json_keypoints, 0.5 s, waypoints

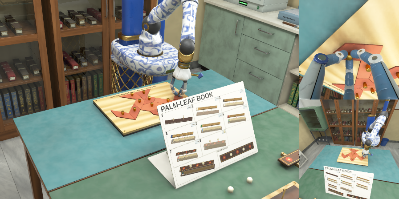R 479 -86 48, -3 -5 -100, 34 -94 4, 8, tips 0 -12 146, 11 6 146, -10 7 146. Base. Camera 1627 -1029 849, -72 48 -50, 53 85 4
{"arm": {"points": [482.5, -79.9, 167.9, 474.1, -73.1, 47.6, 483.7, -99.8, 48.7], "thumb": [0.0, -11.9, 145.5], "index": [10.7, 5.8, 146.2], "middle": [-10.4, 6.8, 145.7]}, "base": [0.0, 0.0, 0.000]}

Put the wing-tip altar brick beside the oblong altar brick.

{"arm": {"points": [474.2, -86.8, 162.4, 472.5, -76.1, 42.2, 480.8, -99.5, 42.6], "thumb": [0.0, 4.6, 135.9], "index": [-12.4, -7.1, 130.2], "middle": [12.3, -4.6, 129.8]}}
